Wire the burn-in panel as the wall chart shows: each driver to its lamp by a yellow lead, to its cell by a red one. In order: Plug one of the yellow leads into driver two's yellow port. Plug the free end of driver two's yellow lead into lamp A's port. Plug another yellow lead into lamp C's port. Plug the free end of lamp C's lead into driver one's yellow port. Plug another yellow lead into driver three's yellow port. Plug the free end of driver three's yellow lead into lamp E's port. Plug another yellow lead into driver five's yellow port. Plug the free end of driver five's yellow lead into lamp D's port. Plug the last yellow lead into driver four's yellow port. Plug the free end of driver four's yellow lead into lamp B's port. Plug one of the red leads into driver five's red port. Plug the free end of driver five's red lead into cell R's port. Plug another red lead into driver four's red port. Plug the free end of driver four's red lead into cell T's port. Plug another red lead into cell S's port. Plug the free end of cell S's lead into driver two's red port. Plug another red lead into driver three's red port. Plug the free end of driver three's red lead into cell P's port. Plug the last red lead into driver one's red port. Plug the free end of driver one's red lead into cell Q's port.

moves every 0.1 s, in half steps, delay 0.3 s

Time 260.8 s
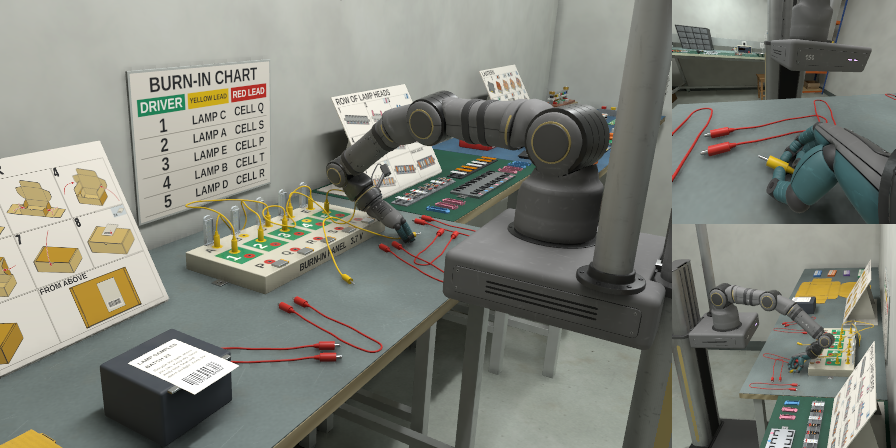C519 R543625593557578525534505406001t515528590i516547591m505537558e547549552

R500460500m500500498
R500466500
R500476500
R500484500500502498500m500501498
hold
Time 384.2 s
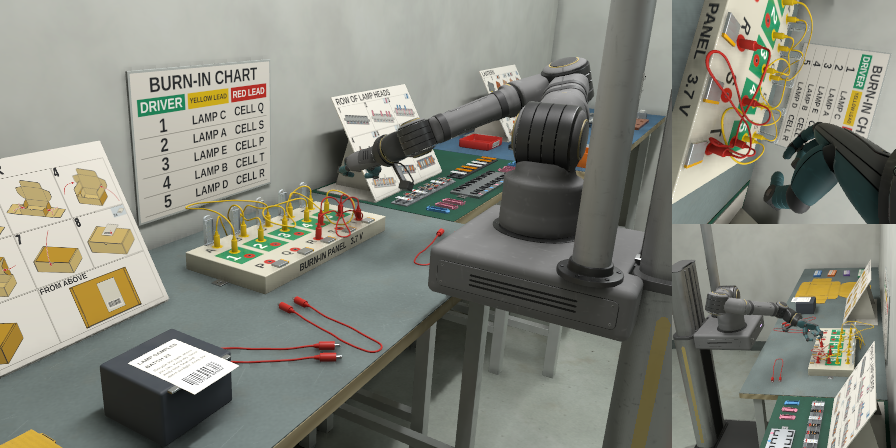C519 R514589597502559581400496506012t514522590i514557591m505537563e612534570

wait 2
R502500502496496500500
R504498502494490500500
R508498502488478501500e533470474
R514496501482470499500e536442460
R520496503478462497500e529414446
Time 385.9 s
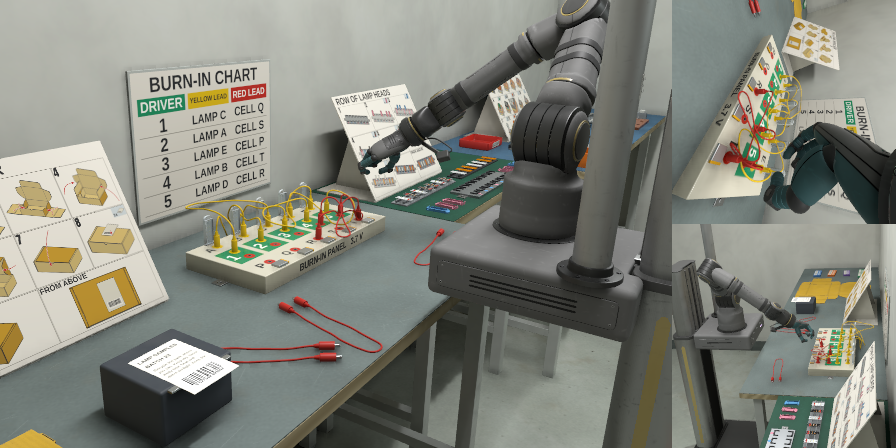C519 R522588597472581551411497455012t514522590i514557591m505537563e610503552

R524500503481458481500
R524500503481458481500
R524500503483458479500
R522498503485458479500
R520498503487458479500
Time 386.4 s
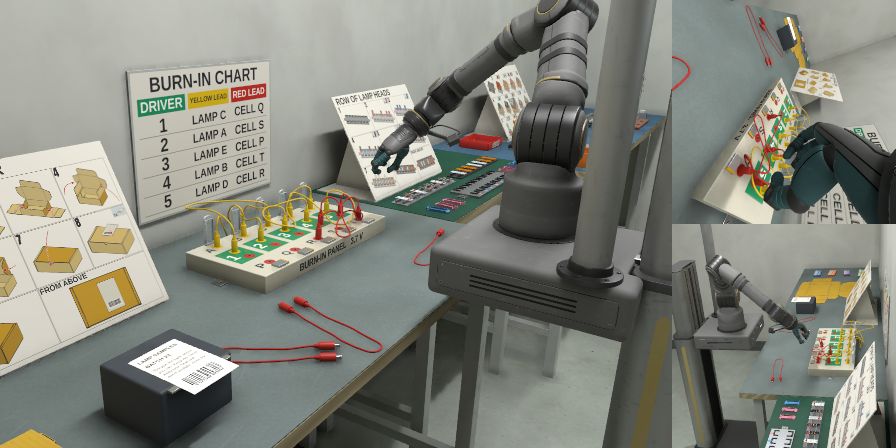C519 R527588597469591528428497430012t514522590i514557591m505537563e601502555

R520500503487458477500
R520500501489460477500
R520500501491460474500
R520500501491458476500
R520500501493458474500
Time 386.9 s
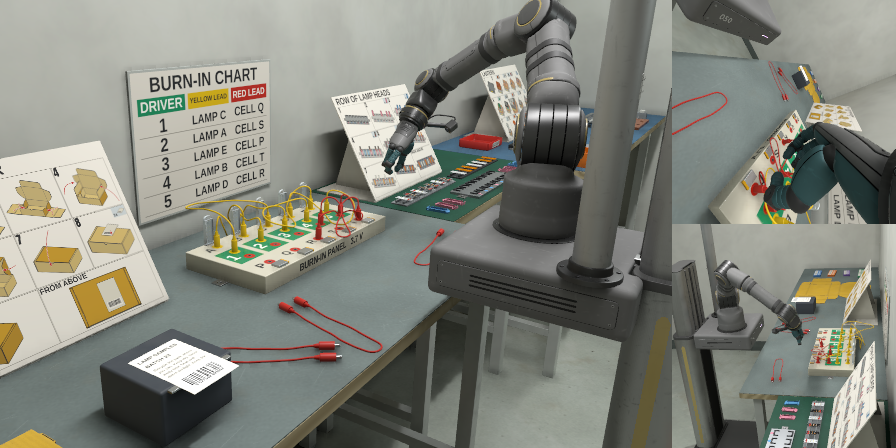C519 R532588597478597509453497412012t514522590i514557591m505537563e594508562

R520500501495458474500
R520500499497458474500
R520500497497458474500
R520500499499458474500
R520500499501458474500
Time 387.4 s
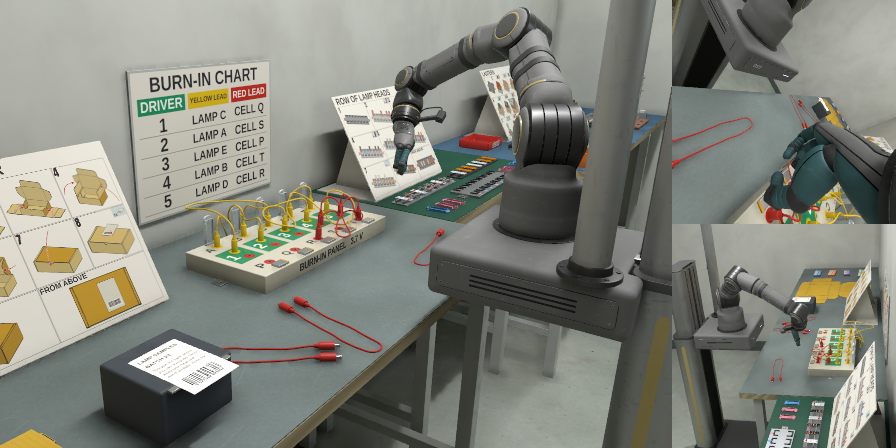C519 R537588597495600498482498402012t514522590i514557591m505537563e585514566

R518500499503458474500
R520500497505458474500
R520500497507460474500
R520500497507458476500
R522500497509458476500
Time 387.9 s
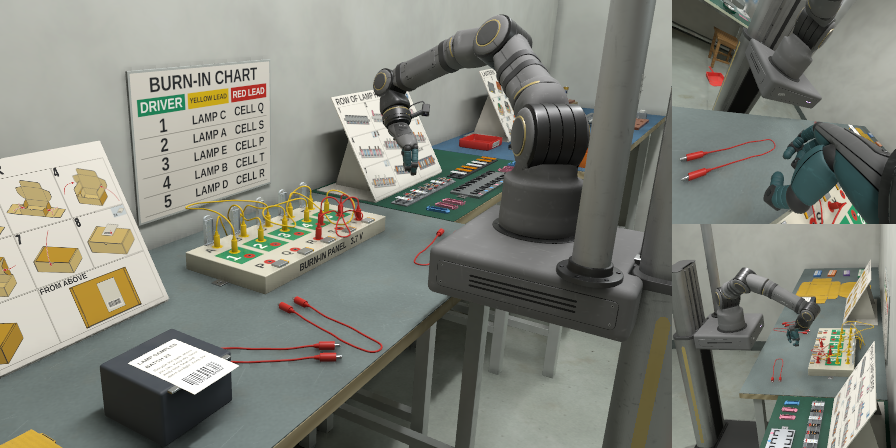C519 R542589597514599499513497401012t514522590i514557591m505537563e577517567

R522500495509458476500
R522500495511458475500
R522500495513460477500
R522502495515458479500
R524506495515460479500
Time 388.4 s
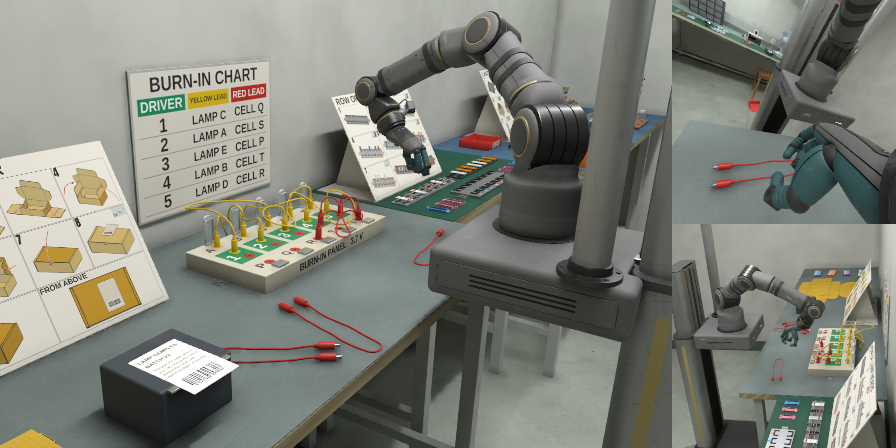C519 R548589597531594512542497409012t514522590i514557591m505537563e572515565

R522520495515458479500
R522538495517458481500
R522562495519458483500
R522580495519460483500
R518590495519460485500
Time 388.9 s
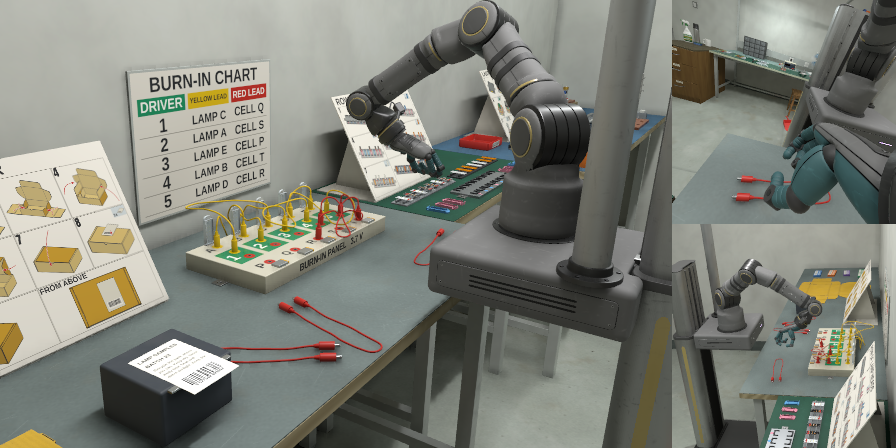C519 R553590596539587532567497426012t514522590i514557591m505537563e569510561

R512588495519462487500
R508576496516470491500
R504562496512478493500
R502544498
R502528500
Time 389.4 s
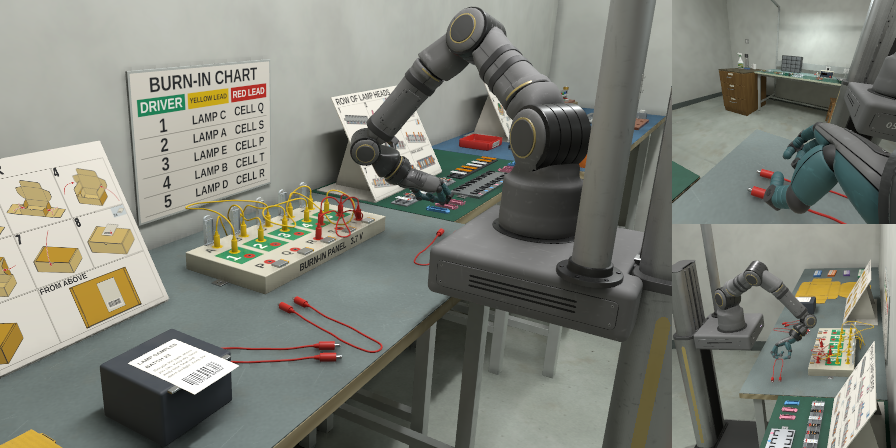C519 R557606596536576555586496449012t514522590i514557591m505537563e563514561

R500514500
hold
hold
hold
R505506514
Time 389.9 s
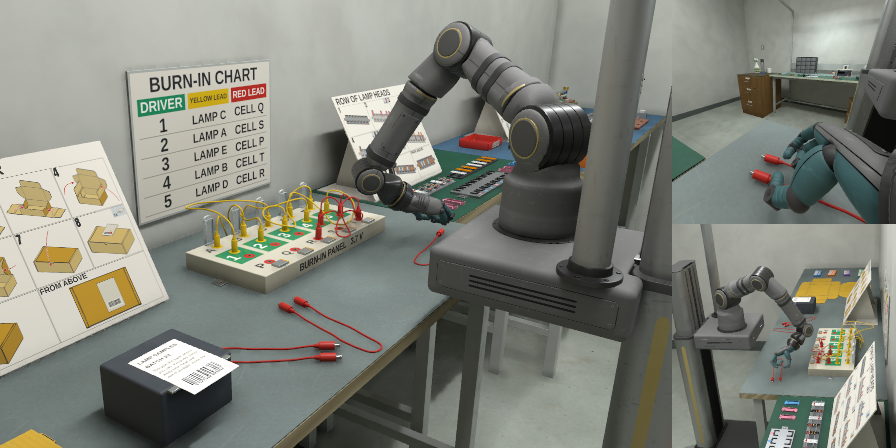C519 R558615596532571562591496458012t514522590i514557591m505537563e559520562

R509514526
R512524535500498500500
R512530533
R507530526
R505530516498500502500
R502528508
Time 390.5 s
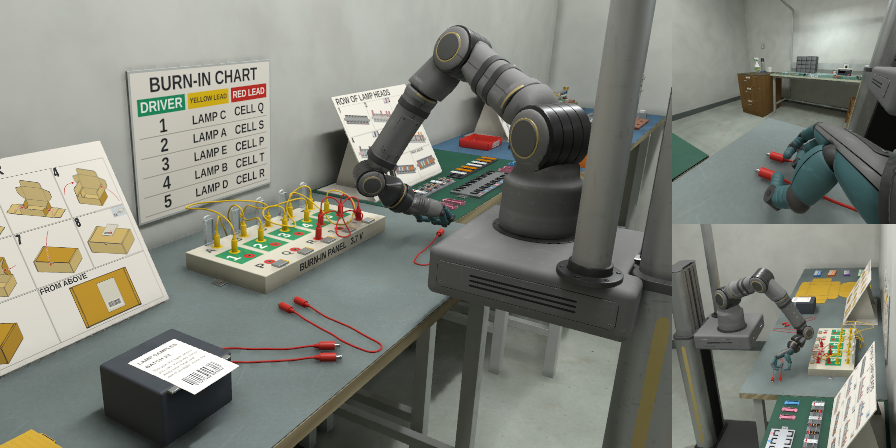C519 R559617599532572562591496458012t514522590i514557591m505537563e559522564

R502524504
R500518502
R500512500
hold
R500504500
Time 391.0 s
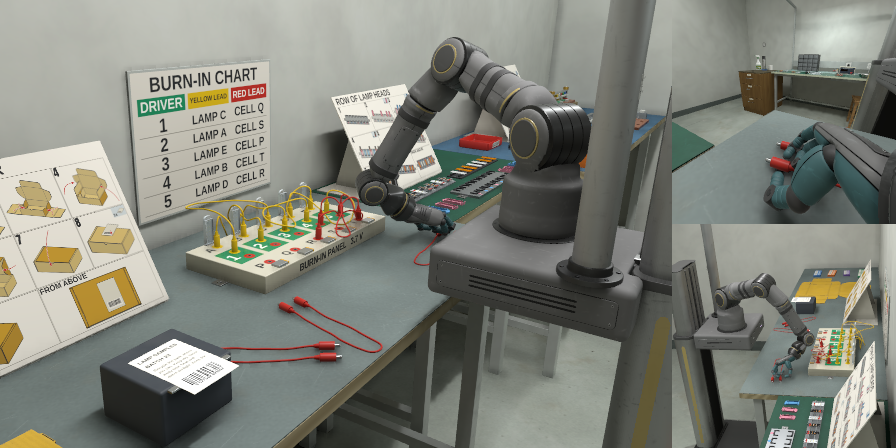C519 R560624603531572561591496458012t514522590i514557591m505537563e558527566

hold
hold
hold
hold
R500498500t500502500i500497500
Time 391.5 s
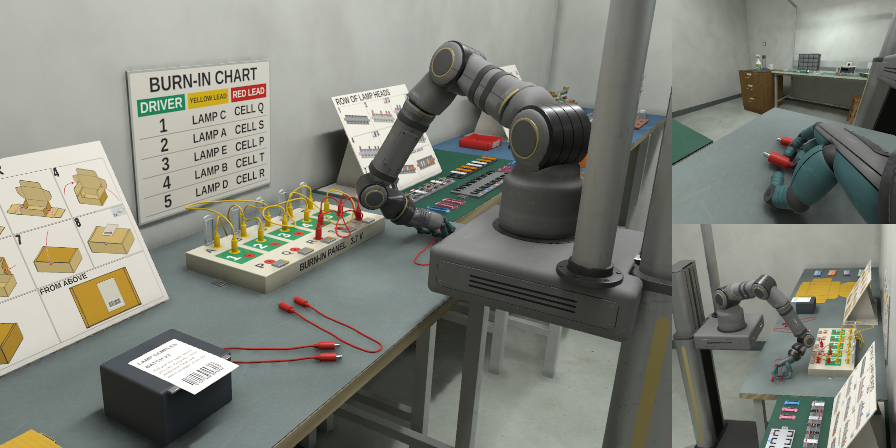C519 R560625603531572562591496458012t514523590i514557591m505537562e558528566

Rt500504500i500495500
hold
R500498500t500503500i500497500
Rt500502500i500501500
Rt500502500
Rt500502500
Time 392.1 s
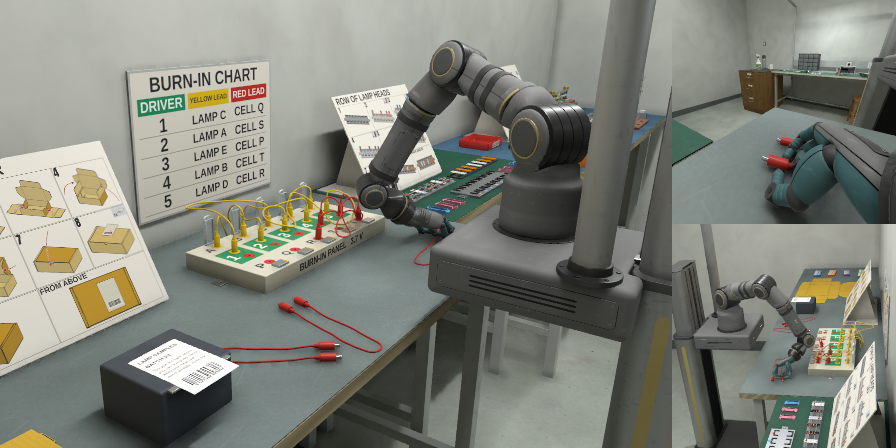C519 R560625603531572562591496458007t514525590i515553592m505537562e558528566

Rt500502500
Rt500503500
Rt500503500
hold
Rt500502500
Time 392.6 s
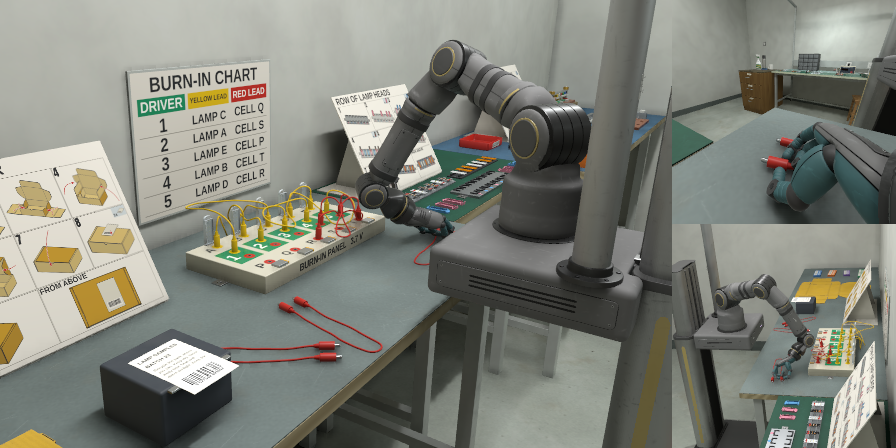C519 R560625603531572562591496458005t515528590i515554592m505537563e558528566

Rt500501499i500496499
Rt501508495i502489495m500500498
R500496502t502515490i503483490m500500497
R500490502t503518488i504482489
R500480500m500500497
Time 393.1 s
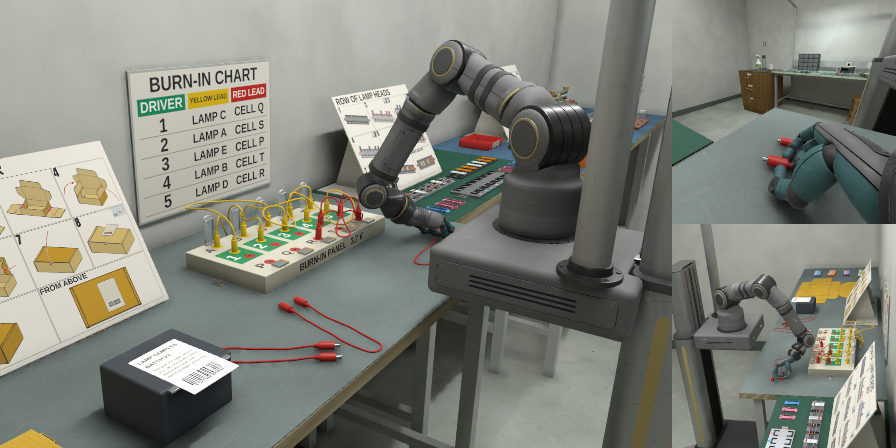C519 R560625603531572562591496458002t515531591i515554592m505537563e558528566

R500470500t502514491i501486492m500500497
R500462500t501510494i501490495
R500458500t501507496i501492496m500500497
R500460500
R500466500m500500497e512478495
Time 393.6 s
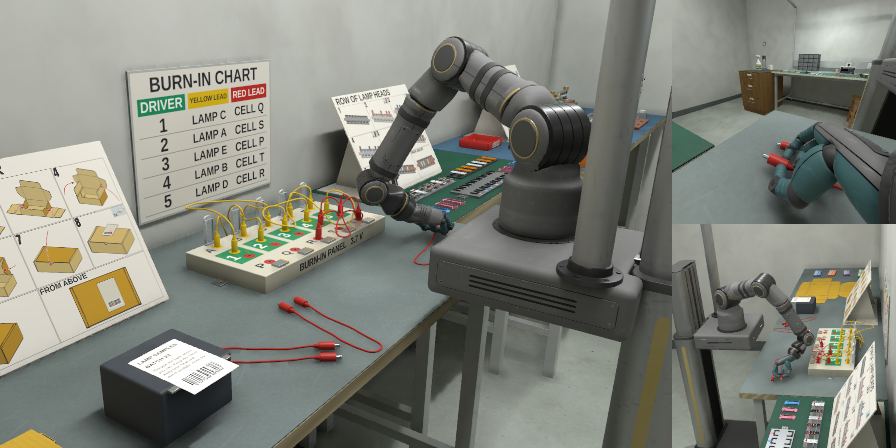C519 R560622603531572562591496458000t515532590i515552591m505537558e558526565

R500476500
R500486502
Rm500501498
R500496500
R500498500
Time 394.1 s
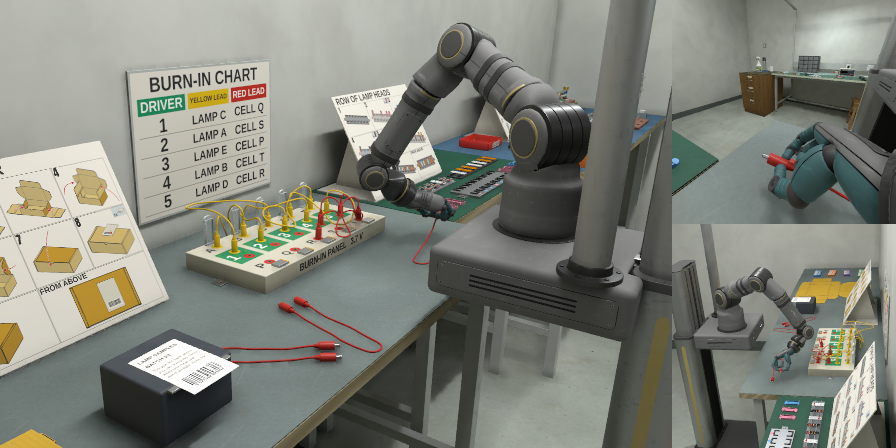C519 R560614603531572562591496458000t515531590i515551591m505537554e561520564

hold
hold
R500488500
R500472500502500500500t500507496i501493497
R498446500506500502500i501494497
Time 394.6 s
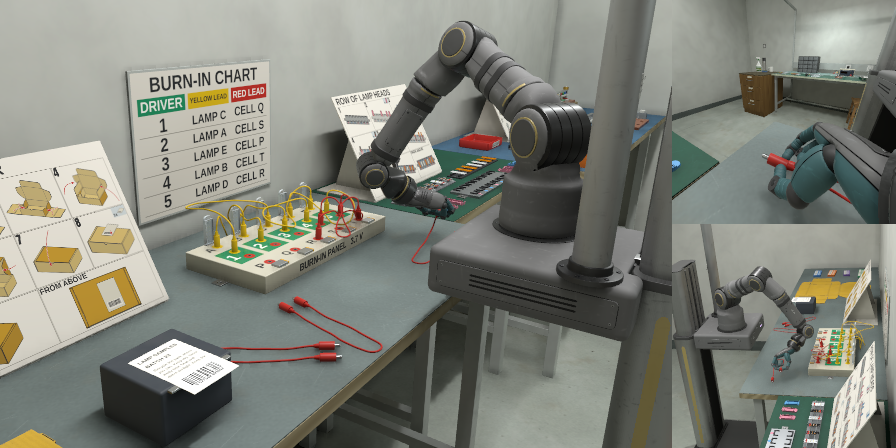C519 R560614603531572562591496458001t515531590i515551591m505538553e561519563

R496426498512502501500t500506497
R492408496522504505500
R488404493530508509500
R482406491539510514500t501507496i502493497
R477416489543510516500t501509495i502491496
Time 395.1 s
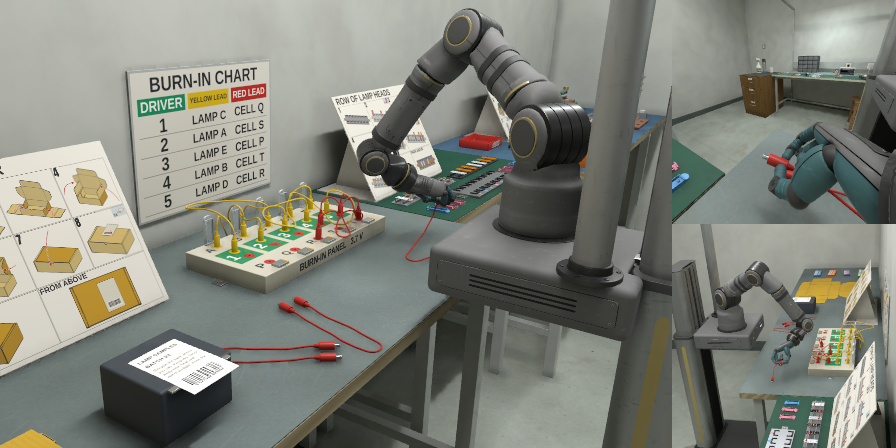C519 R559604603531570565591499458001t515531590i515551591m505538553e563514561

R475438489543510516500t501510494i502490495
R473464489543510518500t501511493i501489494
R474486491541510520500t501512493e492498490
R474498491541510520500t500508496i501492496
R474502491541510522500t500504498i501495498
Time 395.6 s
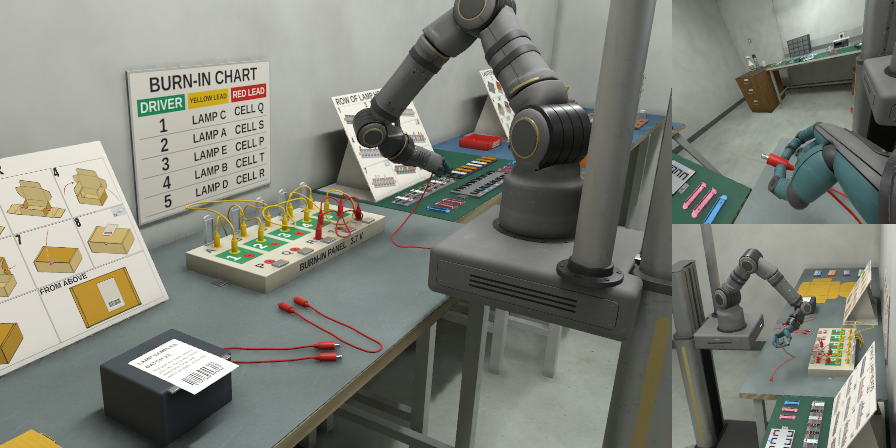C519 R555586601529552580587521455001t515531590i516551591m505538553e565502551

R474502491541510524500
R472504491539510526500
R474504491539510526500
R474504491537508526500
R474504491537508528500t501506497i501494498
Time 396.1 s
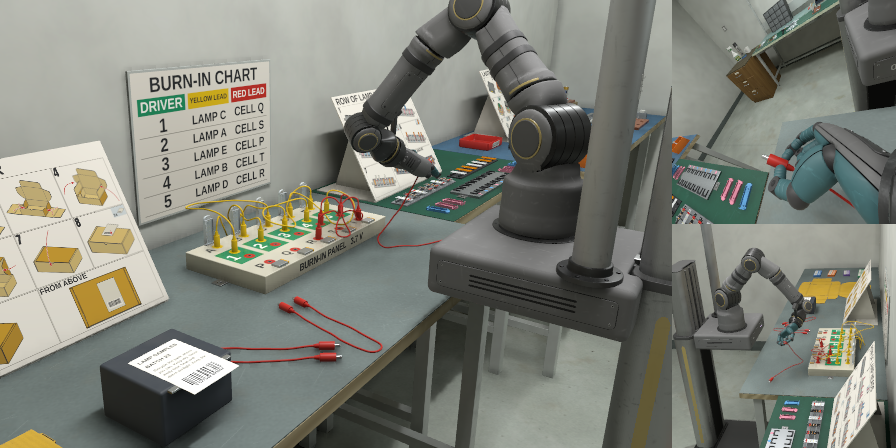C519 R549585599529530591578549460001t515531590i515551591m505538553e562502549

R474504491536508530500
R472504491536508530500
R472502491534508530500t500507497i501494497
R472502493534508532500
R472502493534508534500i501493497
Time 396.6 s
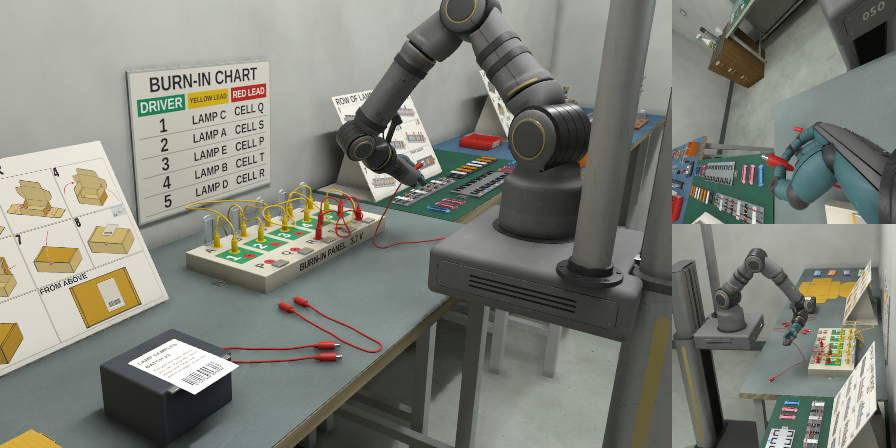C519 R543585597531510595562573472001t515531590i515551591m505538553e558503547

R474502493532508534500t501508496
R472502491530508537500e490504496
R472502493530508537500e492504498
R472500493528508537500
R472500493528508539500
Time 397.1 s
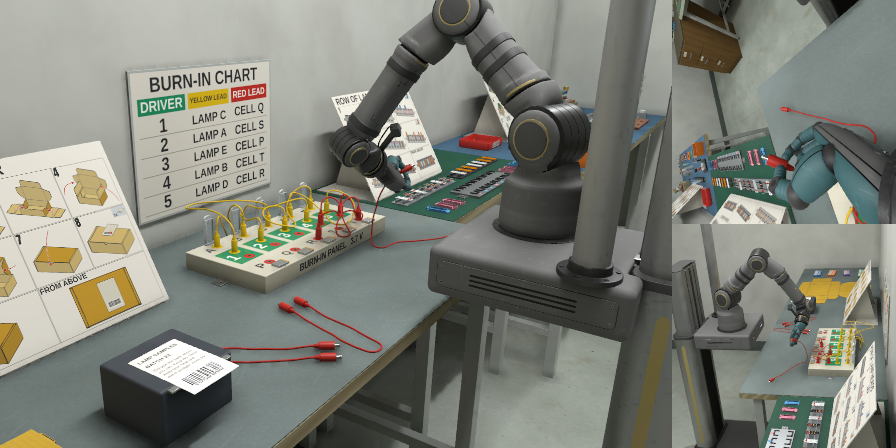C519 R537585595537494593541591490001t515531590i515551591m505538553e554504545

R472500493526506539500
R472500493526506541500
R472500493524506541500
R472500493522506541500
R472500493522508541500
